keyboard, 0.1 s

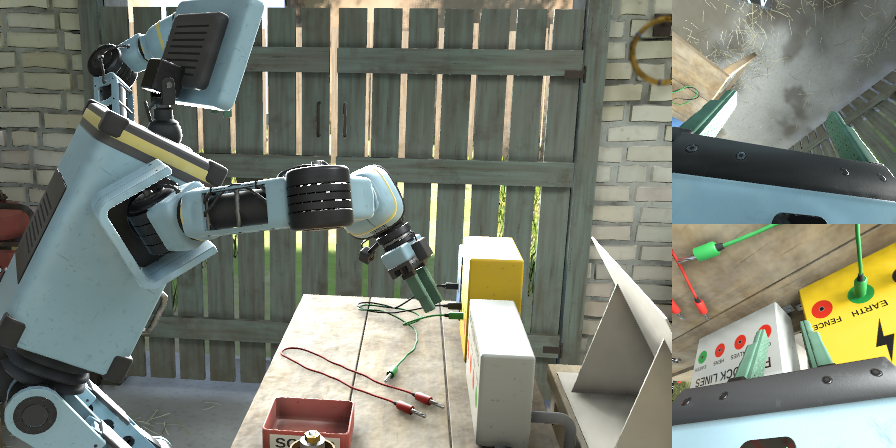R 184 460 1340, 50 84 -21, 40 -1 92, 40. L -287 156 1906, 0 100 0, -40 0 92, 110. Base. Camera 588, 0 23 97, 100 -1 0

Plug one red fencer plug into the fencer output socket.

R> a7 f7 s26 e4
